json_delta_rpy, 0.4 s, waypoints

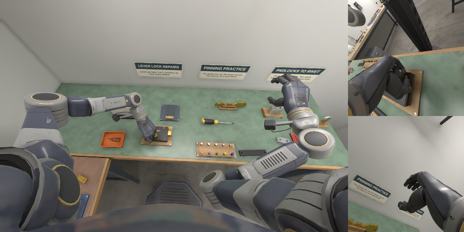R 479 -358 354, 77 -4 -64, 64 -3 77, 50, tips 15 14 124, 21 79 126, 4 79 125, -12 80 122, -28 82 109. L 390 168 34, 0 0 -100, 80 59 0, 6, tips 17 -32 106, 18 -63 108, 7 -44 70, -10 -40 61, -21 -40 55. Base. Head 3 58. Camera 103 4 739, 53 3 -85, 5 -100 0

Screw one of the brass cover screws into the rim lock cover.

{"right": {"position": {"x": -0.5, "y": 0.2, "z": 0.2}, "thumb": {"thumb_x": 0.1, "thumb_y": -0.3, "thumb_z": 0.0}, "index": {"index_x": 0.0, "index_y": 0.2, "index_z": 0.0}, "middle": {"middle_x": 0.0, "middle_y": -0.5, "middle_z": 0.2}, "ring": {"ring_x": 0.0, "ring_y": -0.2, "ring_z": 0.0}, "little": {"little_x": 0.1, "little_y": 0.4, "little_z": -0.8}}, "left": {"position": {"x": 1.0, "y": 1.8, "z": -0.3}, "rotation": {"roll": 0.3, "pitch": 0.1, "yaw": 51.9}, "grip": 0.07, "index": {"index_x": 0.2, "index_y": -0.3, "index_z": 0.0}, "middle": {"middle_x": -0.7, "middle_y": 0.1, "middle_z": 3.4}, "ring": {"ring_x": 0.1, "ring_y": 0.7, "ring_z": 3.1}, "little": {"little_x": 0.0, "little_y": 2.0, "little_z": 3.0}}}
